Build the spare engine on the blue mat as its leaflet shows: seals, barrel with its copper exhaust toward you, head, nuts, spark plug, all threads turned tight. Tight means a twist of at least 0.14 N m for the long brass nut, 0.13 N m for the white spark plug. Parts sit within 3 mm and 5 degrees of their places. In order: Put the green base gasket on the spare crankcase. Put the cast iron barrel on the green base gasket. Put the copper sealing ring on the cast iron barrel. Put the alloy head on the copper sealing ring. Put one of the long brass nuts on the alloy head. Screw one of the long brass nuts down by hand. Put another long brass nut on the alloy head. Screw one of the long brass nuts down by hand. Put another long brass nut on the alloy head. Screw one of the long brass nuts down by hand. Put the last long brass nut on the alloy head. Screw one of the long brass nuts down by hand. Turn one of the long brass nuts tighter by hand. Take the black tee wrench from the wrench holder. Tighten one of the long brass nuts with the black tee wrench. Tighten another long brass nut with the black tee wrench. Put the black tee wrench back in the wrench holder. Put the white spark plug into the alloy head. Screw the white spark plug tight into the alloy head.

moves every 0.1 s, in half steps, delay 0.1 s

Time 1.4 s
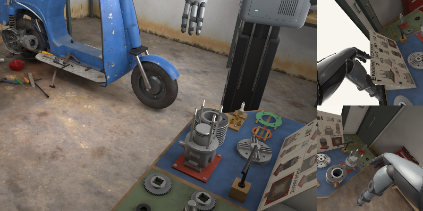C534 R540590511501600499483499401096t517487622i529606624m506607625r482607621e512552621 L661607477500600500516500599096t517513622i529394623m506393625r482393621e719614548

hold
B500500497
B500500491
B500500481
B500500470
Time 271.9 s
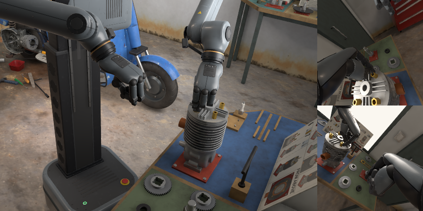C534 R494617428512599494588486454000t524544581i523547624m506544575r487541567e379554441 L541630447500600499518501598000t514441615i523453623m506454563r486457556e558545553

L502484516t500526509i501486500m500502508r500501507
L501478514t499528509i502484500m500500507r500500507
R496496505 L498476511500488500500t499525507r500501505
L496484505502474499500t503516503m500499505
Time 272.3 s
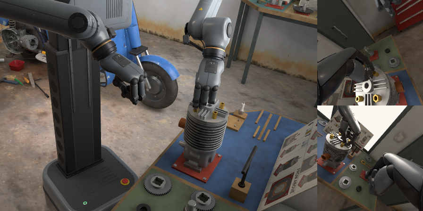C534 R494616429512599493588486455000t524544581i523547624m506544575r487541567e380554441 L542627449500600500516500599001t513464623i525438623m506455570r487458564e558543555

L496490498502466499500t503505501i500499501
R496502495 L496494495500464500500t503500500m500501503e496492498
L499496498500464500500t501498499i500501501m500501501
L498498501500464500500
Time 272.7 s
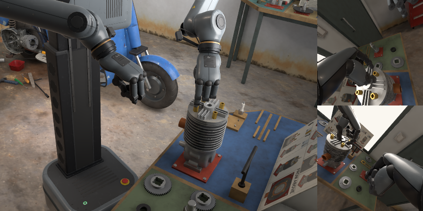C534 R494617428512599494588486455000t524544581i523547624m506544575r487541567e379554441 L541625449500600501491499600010t516472625i525435624m506455574r487460566e557541555

L500498503499464498500i500501500
R501500502 L501498502499466498500t501500499i500501500
R503500500 L501500502500476500500
L501500502500490500500
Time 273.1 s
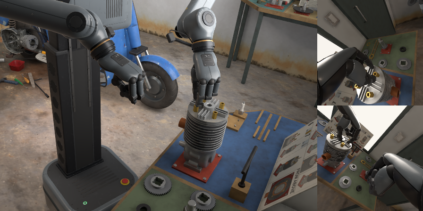C534 R493617429512599493588486455000t524544581i523547624m506544575r487541567e379554441 L541624450500600500466500594008t516471624i525436625m506456575r487460566e558543553

L501500502
hold
hold
hold
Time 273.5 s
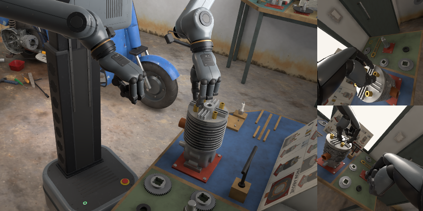C534 R494616429512599493588486454000t524544581i523547624m506544575r487541567e379554441 L541624450500600500464500593008t517471623i525436625m506456575r487460566e558543554

hold
L500502500
hold
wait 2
L500508500500502500500
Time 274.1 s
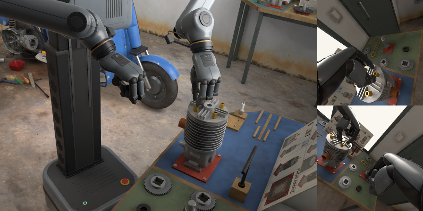C534 R494616429512599493588486454000t524544581i523547624m506544575r487541567e379554441 L541625450500600500464500593008t517471623i525436625m506456575r487460566e558543553

L500516500500504500500
L500520500
L500518500
L500514500
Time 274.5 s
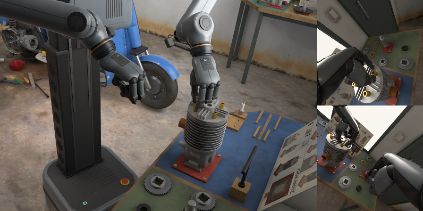C534 R494616429512599493588486455000t524544581i523547624m506544575r487541567e379554441 L541628450500600500465500594008t517471623i525437625m506456575r487460566e558545553

L498510501
L500510503e499500498
Le499498498
Lt500499500i500501500
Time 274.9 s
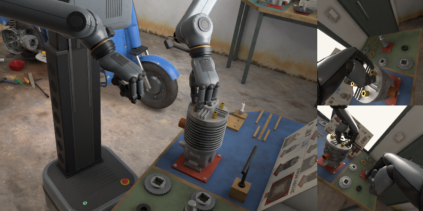C534 R493616429513599493588486455000t524544581i523547624m506544575r487541567e379554441 L541629450500600500466500594008t517471623i525437625m506456575r487460566e558545552

Lt500497500i500504500
L503510500
Lt500497500i500504500
Lt500498501i500504500
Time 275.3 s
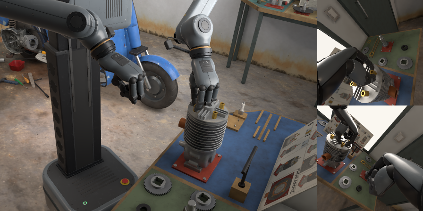C534 R494616429512599493588486454000t524544581i523547624m506544575r487541567e379554441 L541629450500600500465500594003t517468623i525440625m506456575r487460566e558545552

Li500504500
Lt500497500i500504500
Lt500495500i500505500
Lt500495500i500505500
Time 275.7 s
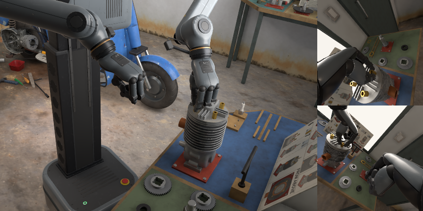C534 R494616429512599494588486454000t524544581i523547624m506544575r487541567e379554441 L541630450500600501465500594000t517465624i524444625m506456575r487460566e558545552

Lt500499500i500502500
Lt500494498i499507497m500501499
Lt502487495i499514494m500500497r500500497
Lt502483494i498518492m500500497
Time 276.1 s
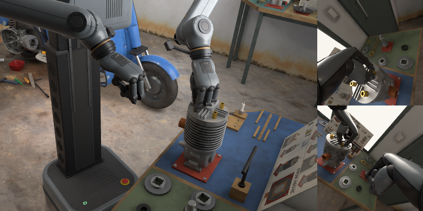C534 R494616429512599494588486454000t524544581i523547624m506544575r487541567e379554441 L541630450500600500465500594000t516463623i524445625m506456573r487460566e558546552

Lm500500497r500500497
Lm500500497r500500497
Lm500500497r500500497
Lt505485495m500500497r500500497
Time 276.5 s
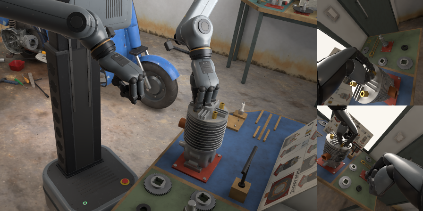C534 R494616429512599494588486454000t524544581i523547624m506544575r487541567e379554441 L541630450500600500465500594000t514462623i524446625m506456569r487460561e558546552

L501500502500502500500t505481493i498520491m500500497r500500497
L501500502500514500500t506474489i498527486m500500497
L500500500500526500500t506473488i498528485m500500497r500499498
L500500500500530500500i498529484m500500497
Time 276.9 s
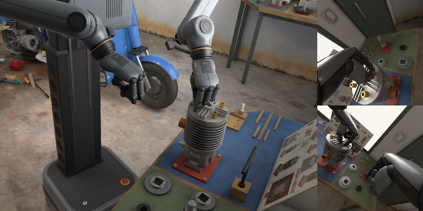C534 R494616429512599494588486454000t524544581i523547624m506544575r487541567e379554441 L541630449500600500475500597000t514461623i524447625m506456566r487459558e558545553

L500500500498530501500t507473488m500499498r500499499
L502500499498520501500
Lr500499499
hold
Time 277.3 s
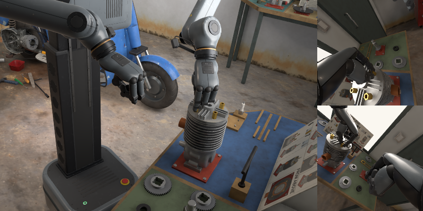C534 R494616429512599493588486455000t524544581i523547624m506544575r487541567e379554441 L541630449500600499489501599000t514462623i524447625m506455564r487458557e559545554

hold
L501502502503516500500t508471487i498529484
L500502500503530500500t508470486i498530483e488478491
L500502500500522500500i498531482
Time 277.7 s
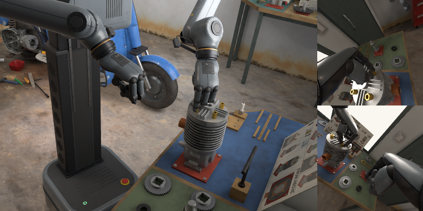C534 R494616429512599493588486455000t524544581i523547624m506544575r487541567e379554441 L541630449500600500500500600000t513462623i524446625m506455564r486458557e557543553

hold
hold
L500504500500512500500
L499504498500522500500
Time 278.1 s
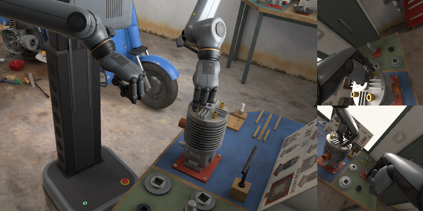C534 R494616429512599493588486455000t524544581i523547624m506544575r487541567e379554441 L541630449500600499506501600000t513462623i524447625m506455564r486458557e557542553

L499504498500518500500
hold
Lt508482491
Lt505491495i498522486r500499500
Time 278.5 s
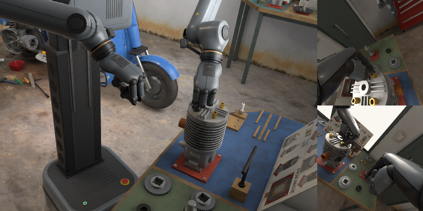C534 R493617427512599494588486454000t524544581i523547624m506544575r487541567e379554441 L541630447500600499514501599000t515441615i523456621m506454564r486458557e556542551

R502494509 L503498518t504493496i498520487
R504496509 L505494516503500500500t503501500i499512493m500501502r500501502
L511490512t503516506i501494501m500500504r500501505
L512484509t502526508i502483503m500502510r500503507
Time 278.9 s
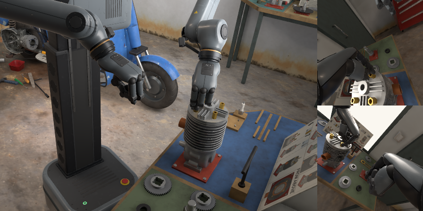C534 R493617428513599494588486454000t524544581i523547624m506544575r487541567e379554441 L540630448500600500514500599000t513444616i523454622m506455564r487458559e556541551

L512478509500496500500t502526508i502482503m500501506r500502507e496482508
L514476512502488499500t502524507i502481503m500500504r500501505
R501500502 L506480511502482499500t504516504i501489502m500500504
L500484503502476499500i500498500
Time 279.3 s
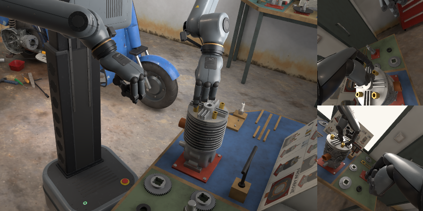C534 R495616429512599493588486455000t524544581i523547624m506544575r487541567e380554440 L542625451500600501506499600006t516469623i525436625m506456572r487460566e555537554

R495500496 L496486498500470500500t501502500i500501500
R495500496 L496492498500470500500
L499496498499474498500
L500498500499484498500
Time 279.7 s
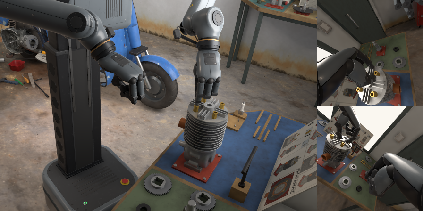C534 R493616428513599494588486455000t524544581i523547624m506544575r487541567e379554441 L541623450500600501484499599007t517470623i525437625m506456575r487460566e556537554

hold
L501500502
R501500502 L501500502
hold
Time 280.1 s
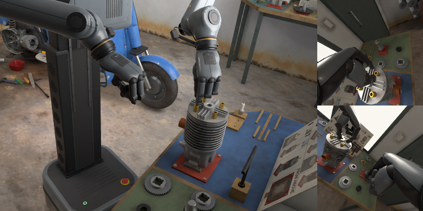C534 R494617428512599494588486454000t524544581i523547624m506544575r487541567e379554441 L542623450500600501482499598008t517470623i525437625m506456575r487460566e556537554

hold
hold
R500492500 L501494502e496488498
R500480500e500482500 L500482500e496476498
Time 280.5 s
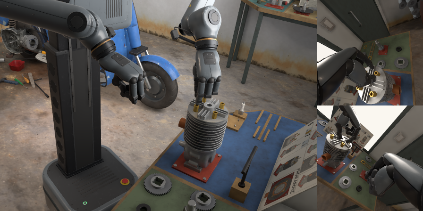C534 R494616429512599494588486454000t524544581i523547624m506544575r487541567e379553441 L542623450500600501482499598008t517470623i525437625m506456575r487460566e555536554

R500468500e500468500 L497466500e499466498
R498458501e500460500 L498456501e500460500
R498450501e498456501 L501448502e500454503
R500448500e498454501 L501448502e498452501
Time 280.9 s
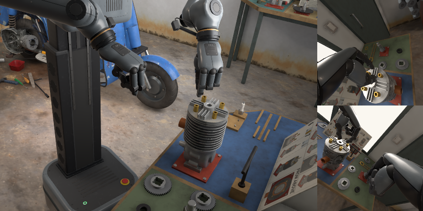C534 R494607429512599494588486454000t524544581i523547624m506544575r487541567e379545441 L542613450500600501482499598008t517470623i525437625m506456575r487460566e555528555

R500454500e500456500 L500454500e500456500
R500456500e500456500 L500456500e500456500
R500458500e500456500 L500458500e499458498
R500458500e500458500 L500460500e499460498
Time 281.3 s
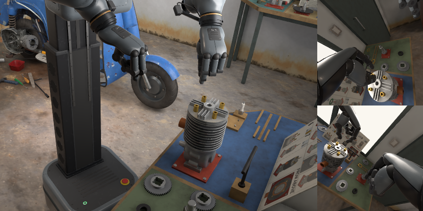C534 R494596429512599493588486455000t524544581i523547624m506544575r487541567e379535441 L542603450500600501482499598008t517470623i525437625m506456575r487460566e555518555

R500460500e500462500 L500460500e499460498
R500462500e500462500 L500460500e500462500
R500464500e500462500 L498462501e502464499
R500460500e500460500 L500460500e500460500
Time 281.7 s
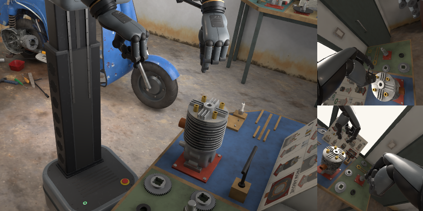C534 R494588429512599493588486455000t524544581i523547624m506544575r487541567e379526441 L542594450500600501482499598008t517470623i525437625m506456575r487460566e555509555

R500460500e500460500 L500460500e499460498
R498464501e500462500 L500464500e500462497
R498470501e502462499 L498470501e502464496
R500480500e502472499 L500480500e502476496
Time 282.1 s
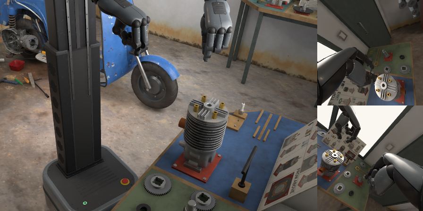C534 R494580429512599494588486454000t524544581i523547624m506544575r487541567e379518441 L542586450500600501482499598008t517470623i525437625m506456575r487460566e555500554

hold
hold
hold
hold
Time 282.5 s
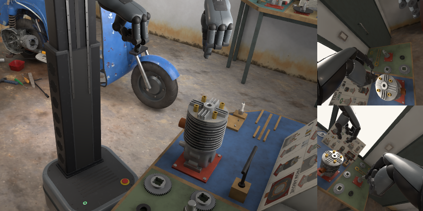C534 R494579428512599494588486454000t524544581i523547624m506544575r487541567e379516441 L542586450500600501482499598008t517470623i525437625m506456575r487460566e555500554

hold
B502500502
B511500510
B525501523
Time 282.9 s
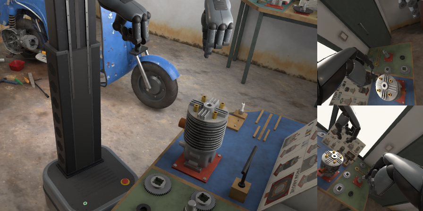C534 R495578428513599493588485455000t524544581i523547624m506544575r487541567e382516439 L543585451501600500481500598008t517470623i525437625m506456575r487460566e557499554

R509504496 L509504496 B537501535
B542502539
B539501536
B530501526
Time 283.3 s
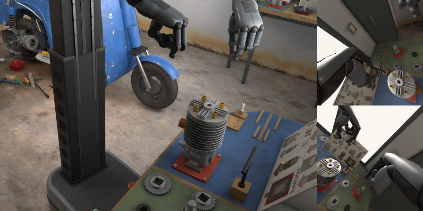C534 R523580422513599495593486466000t524544581i523547624m506544575r487541567e407516421 L568586450500600501470499595008t517470623i525437625m506456575r487460566e568499556

B515500512
L477488512
hold
hold
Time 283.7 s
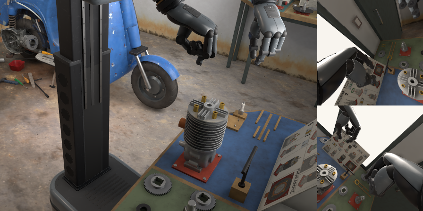C534 R529580421513599496594487467000t524544581i523547624m506544575r487541567e411516418 L573586449500600501468499595008t517470623i525437625m506456575r487460566e570499557

hold
hold
R522512486
hold
